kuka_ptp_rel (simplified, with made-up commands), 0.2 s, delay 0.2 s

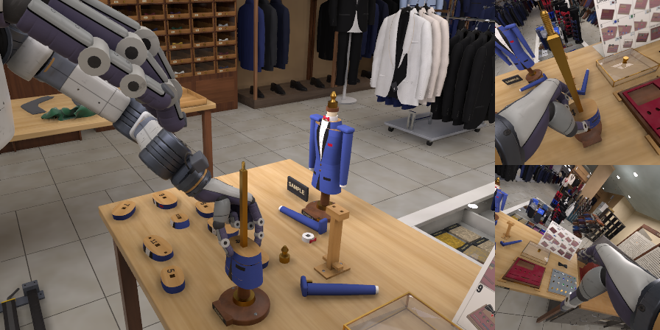R joints 112 99 -79 114 103 -65 -2, 449 -431 1367, 32 11 -94, 89 32 34, 96, tips 15 -12 123, 21 106 124, 4 106 125, -13 107 122, -28 104 102. L joints 44 23 -70 106 8 -84 109, 551 14 996, 21 -37 -91, -86 -51 0, 29, tips 16 -16 125, 16 -74 126, 6 -45 63, -10 -43 56, -22 -42 51. Torso joints 856. Camera 551 -670 1458, 1 92 -40, 100 -1 0

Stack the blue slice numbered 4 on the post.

L: GRIP(38.4)
L: SET_thumb({thumb_x -0.6, thumb_y 5.0, thumb_z -0.1})
L: SET_index({index_x -0.1, index_y -5.9, index_z 0.0})
L: SET_middle({middle_x 0.0, middle_y 0.5, middle_z 2.5})
L: SET_ring({ring_x 0.2, ring_y 0.3, ring_z 1.2})
